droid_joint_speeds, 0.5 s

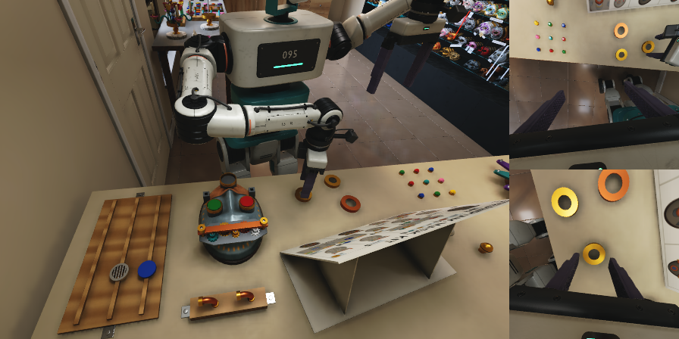R joints 87 19 -93 103 87 -87 23, 397 -29 52, -1 0 -100, 87 -48 -1, 64. L joints 153 52 -119 115 -48 97 -124, 330 241 313, 0 0 -100, 0 -100 0, 128. Torso joints 380. Base. Camera 791 -383 610, -65 29 -70, 38 93 4

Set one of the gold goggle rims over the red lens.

[-0.04, -0.03, -0.03, -0.03, -0.05, 0.03, -0.01, 0.50, 0.00, 0.00, 0.00, 0.00, 0.00, 0.00, 0.00, 0.00, 0.000, 0.000, 0.000, 0.000]
